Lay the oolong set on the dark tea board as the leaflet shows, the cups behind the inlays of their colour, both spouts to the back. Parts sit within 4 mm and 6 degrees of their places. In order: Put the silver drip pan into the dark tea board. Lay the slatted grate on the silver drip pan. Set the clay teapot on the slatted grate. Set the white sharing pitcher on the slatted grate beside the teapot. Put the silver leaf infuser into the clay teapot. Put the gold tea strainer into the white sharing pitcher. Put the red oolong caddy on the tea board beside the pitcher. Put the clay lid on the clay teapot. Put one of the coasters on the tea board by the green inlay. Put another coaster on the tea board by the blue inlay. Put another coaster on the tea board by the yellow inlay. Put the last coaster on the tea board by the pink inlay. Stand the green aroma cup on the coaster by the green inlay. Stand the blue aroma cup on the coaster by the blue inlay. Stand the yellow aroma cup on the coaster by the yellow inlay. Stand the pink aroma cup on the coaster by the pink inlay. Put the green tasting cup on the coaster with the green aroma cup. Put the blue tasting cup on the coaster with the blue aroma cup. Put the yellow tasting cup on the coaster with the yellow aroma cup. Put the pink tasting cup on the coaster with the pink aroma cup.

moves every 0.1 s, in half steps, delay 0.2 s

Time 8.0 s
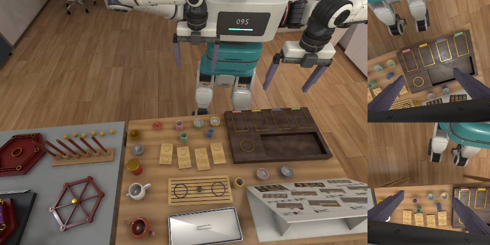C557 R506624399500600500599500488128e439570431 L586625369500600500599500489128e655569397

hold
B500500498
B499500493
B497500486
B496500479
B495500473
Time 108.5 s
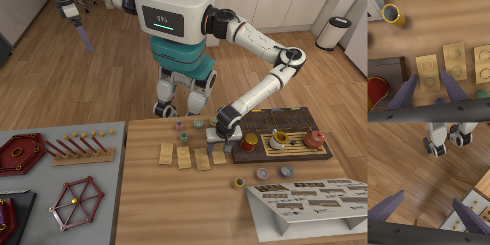C557 R379624448500600500552500414128e356585514 L531691336500600500401500490063e587608383

L500512500500500500460
L500506500
L500502500500500500460
L500502500500500500490
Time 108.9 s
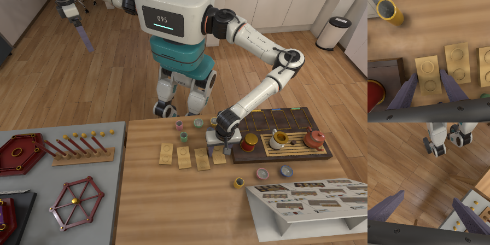C557 R379624448500600500552500414128e356585514 L531695336500600500401500490055e587609382

L500502500500500500490
L500502500500500500490
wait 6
L500486500
L500466500
L500440503
L504426510
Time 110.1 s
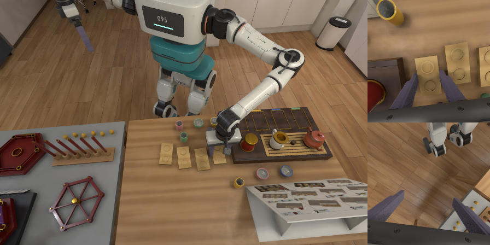C557 R379624448500600500552500414128e356585514 L531693336500600500401500490055e587608383

L514434533
L526452562501502499500
L536470583
L543486590
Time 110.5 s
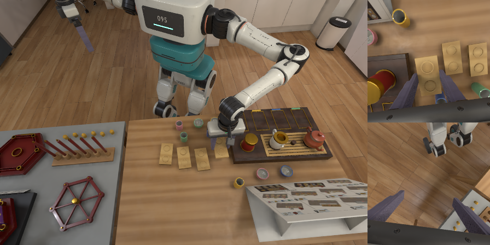C557 R379624448500600500552500414128e356585514 L533679341500600499401500490055e594604389

L553496589503502500500
L563498586
Re500500500 L577498571e549494603
L589500555e541498609
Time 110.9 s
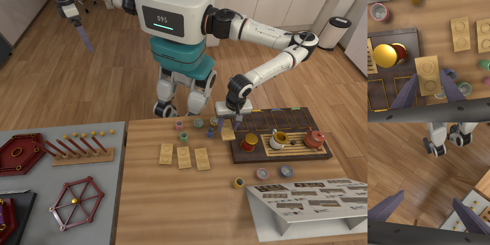C557 R379624448500600500552500414128e356585514 L544675360500600499400500491055e606602407

L597500539501502501500e529496608
L602498530e519496599
L604498520
L606498513500502497500
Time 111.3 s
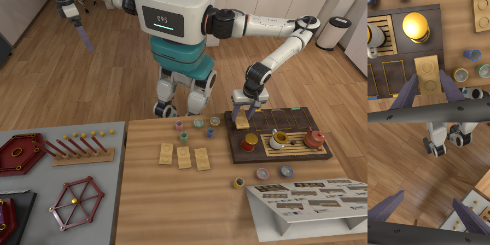C557 R379624448500600500552500414128e356585514 L564675372499600500400499492055e613601432

L606498510
L606498507e499502549
L606498505500502500500
L606498505
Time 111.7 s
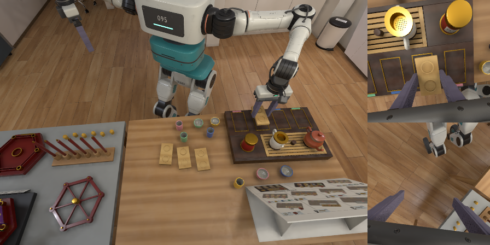C557 R379624448500600500552500414128e356585514 L587674375500600500400500493055e614600446

L606498505
L606498505500502497500e499504511
L605504503e500508500
L600512501e500502494
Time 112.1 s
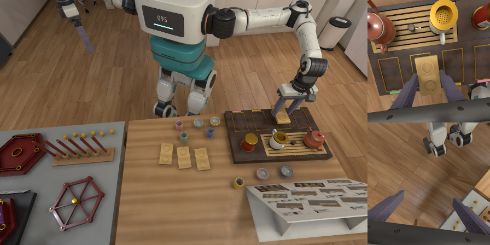C557 R379624448500600500552500414128e356585514 L611674376499600500400499495055e613600451

L584522500e502510487
L562530501e502512487
L537530499499502499500e500506492
L516524499
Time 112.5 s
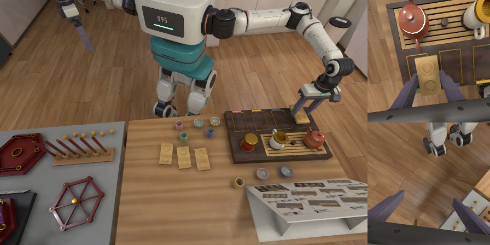C557 R379624448500600500552500414128e356585514 L631678377499600500400499495055e614602448

L504512499
hold
hold
hold
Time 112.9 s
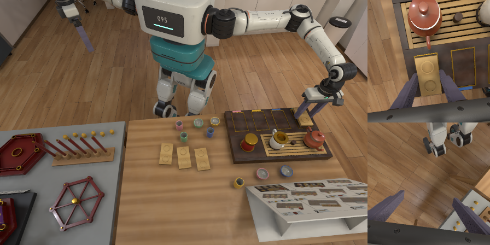C557 R379624448500600500552500414128e356585514 L635682376500600500400500496055e614602448

hold
L500504500497500494500
L501510499496498490500
L501510501
L499506501
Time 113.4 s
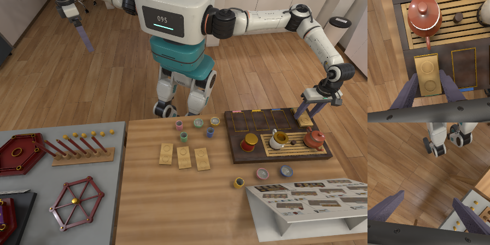C557 R379624448500600500552500414128e356585514 L635683376504600498400504495055e613602449

L497504503
L496504504
L499504501501500504500
L501504499504500507512
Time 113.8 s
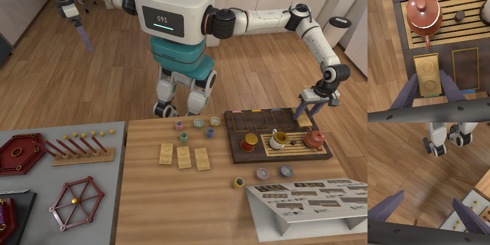C557 R379624448500600500552500414128e356585514 L635684377504600498400504495055e613602450

L501504499503500506500
L501502499
L501502499500500500500
hold
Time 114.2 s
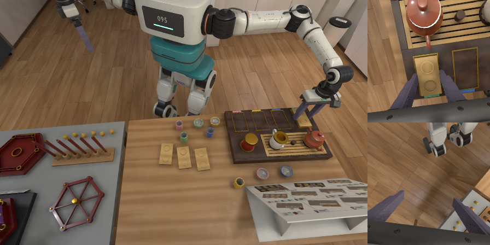C557 R379624448500600500552500414128e356585514 L635685377500600500400500495067e614603448

hold
hold
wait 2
L497484500
L493468498500500500503
